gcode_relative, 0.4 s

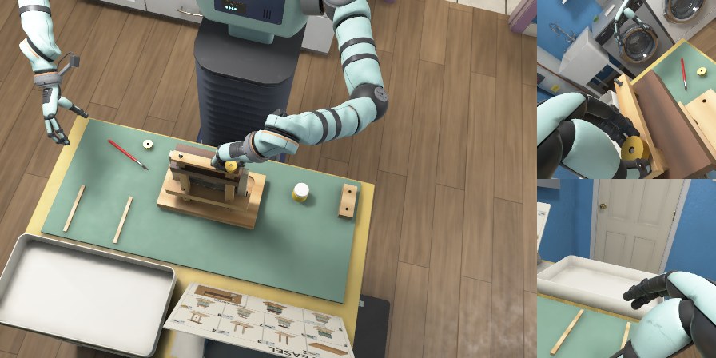R 494 -352 221, 19 59 -79, 98 -15 13, 79, tips 13 -7 104, 20 85 105, 5 85 105. L 541 65 320, 0 0 -100, -21 98 0, 21, tips 13 -23 104, 20 -56 105, 5 -57 105. Base. Camera 999 161 1312, -41 -1 -91, -21 97 9

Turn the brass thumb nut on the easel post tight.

T1 G91 G1 X0.2 Y-0.5 Z-0.3 A0.0 B0.0 C0.0 S79.8
T2 G91 G1 X1.2 Y-0.1 Z0.0 A-0.3 B0.2 C-37.0 S5.5
T2 M100 (thumb) -0.1 1.2 0.0
